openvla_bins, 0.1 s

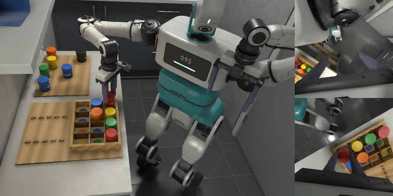R -173 -7 1157, -9 72 68, -49 56 -66, 46. L 280 2 883, -10 72 68, 80 46 -38, 128. Base. Camera 911, 9 -72 -68

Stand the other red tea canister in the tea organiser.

127 134 134 128 128 128 70 128 128 128 128 128 128 255 128 128 128
